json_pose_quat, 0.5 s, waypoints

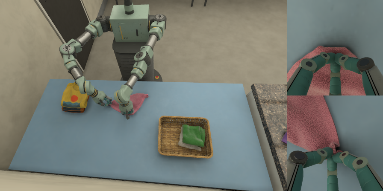R 597 -141 837, 0 37 -93, 17 -91 -37, 3, tips 0 -13 145, -3 4 144, -11 0 144. L 657 15 832, -1 0 -100, 73 -69 0, 0, tips 0 6 146, 5 -2 147, -5 -2 146. Base. Camera 1082 226 1835, -49 -10 -87, -8 99 -7
{"right": {"position": [0.597, -0.141, 0.837], "rotation": [0.190, -0.978, -0.085, -0.015], "gripper": 0.003, "thumb": [0.000, -0.013, 0.145], "index": [-0.003, 0.004, 0.144], "middle": [-0.011, 0.000, 0.144]}, "left": {"position": [0.657, 0.015, 0.832], "rotation": [0.001, -0.918, -0.396, 0.002], "gripper": 0.000, "thumb": [0.000, 0.006, 0.146], "index": [0.005, -0.002, 0.147], "middle": [-0.005, -0.002, 0.146]}, "base": [0.000, 0.000, 0.000]}

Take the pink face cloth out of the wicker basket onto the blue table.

{"right": {"gripper": 0.036, "thumb": [0.000, 0.014, 0.126], "index": [-0.032, -0.018, 0.109], "middle": [0.023, -0.013, 0.115]}, "left": {"position": [0.663, 0.024, 0.839], "rotation": [-0.010, -0.925, -0.379, -0.019], "gripper": 0.044, "thumb": [0.000, 0.030, 0.147], "index": [0.026, -0.015, 0.147], "middle": [-0.026, -0.015, 0.147]}}
